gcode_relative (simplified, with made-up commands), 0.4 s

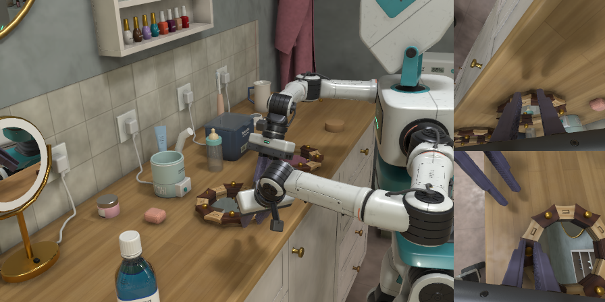R 466 167 71, 20 35 -91, 87 -49 0, 15. L 467 289 63, 33 -55 -76, 86 51 0, 29. Base. Camera 276 1338 715, 21 -90 -39, -98 -21 -5

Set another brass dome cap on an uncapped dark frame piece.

T1 G91 G1 X2.2 Y-0.4 Z-17.0 A0.0 B0.0 C0.0 S0.0
